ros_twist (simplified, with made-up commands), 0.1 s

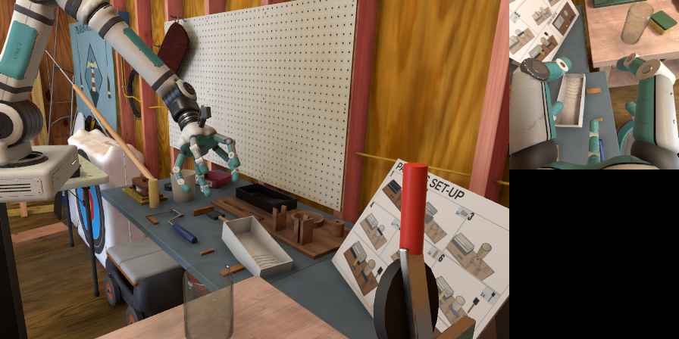R 555 -229 220, 27 -68 -68, -70 34 -62, 115, tips 0 -66 146, 62 -20 146, 39 53 146, -39 53 146, -62 -20 146. Base. Camera 462 -1102 480, 20 94 -26, 98 -21 2

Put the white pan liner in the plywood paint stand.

twist: {linear: {x: 0.036, y: 0.000, z: -0.038}, angular: {x: 0.54, y: -0.23, z: -0.43}}
gripper: {position: 0.115}
thumb: {thumb_x: 0.000, thumb_y: 0.000, thumb_z: 0.000}
index: {index_x: 0.000, index_y: 0.000, index_z: 0.000}
middle: {middle_x: 0.000, middle_y: 0.000, middle_z: 0.000}
ring: {ring_x: 0.000, ring_y: 0.000, ring_z: 0.000}
little: {little_x: 0.000, little_y: 0.000, little_z: 0.000}
cmd_vel: {linear: {x: 0.000, y: 0.000}, angular: {z: 0.00}}
